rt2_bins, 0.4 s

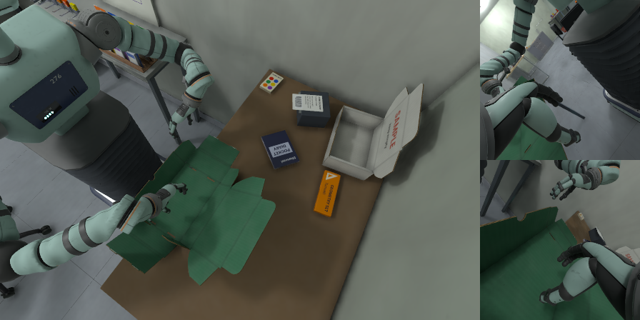R 528 -37 839, 13 2 -99, -1 100 2, 60, tips 12 3 105, 18 76 105, 3 76 105. L 385 187 846, -1 -8 -100, 17 98 -8, 59, tips 13 -3 104, 17 -75 106, 4 -75 105. Base. Camera 806 -107 1574, -22 37 -90, 85 53 1

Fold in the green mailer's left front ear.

0 128 128 95 128 128 128 66 128 128 128 128 128 128 128 128 128 135 128 102 128 128 128 65 128 128 128 128 128 128 128 128 128 128 128 128
